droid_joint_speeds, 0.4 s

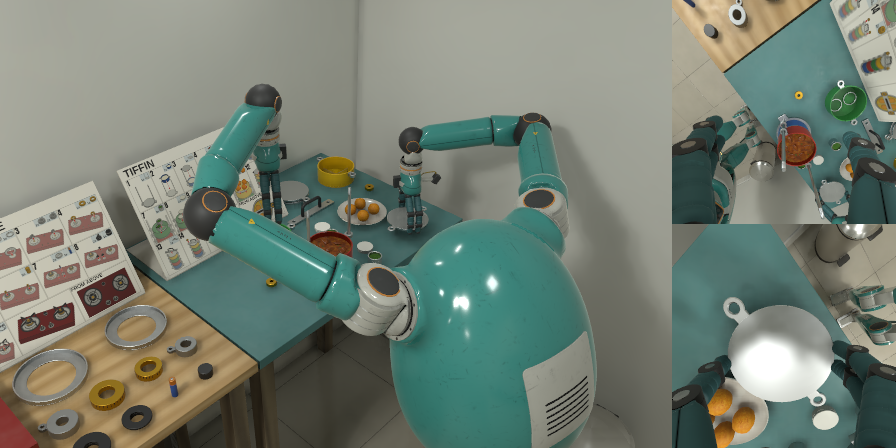R joints 101 73 -82 102 98 -81 -103, 495 -253 907, -2 0 -100, -90 44 2, 109, tips 0 -67 145, 12 59 147, -12 59 147. L joints 128 71 -76 95 -64 105 31, 465 202 1150, 0 0 -100, 90 -43 1, 126, tips 0 75 145, 12 -74 147, -12 -74 147. Torso joints 437. Base. Camera -633 823 1945, 66 -49 -57, -59 -81 0

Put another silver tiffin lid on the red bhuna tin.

[0.45, -0.11, 0.17, -0.10, 0.33, -0.47, 0.16, 0.25, 0.000, 0.000, 0.000, 0.000, 0.000, 0.000, 0.000, 0.000, 0.000, -0.01, -0.01, 0.00, 0.00, 0.00, 0.00, 0.00, 0.00, 0.000, 0.000, 0.000, 0.000, 0.000, 0.000, 0.000, 0.000, 0.000, 0.002, 0.000, 0.000, 0.000]
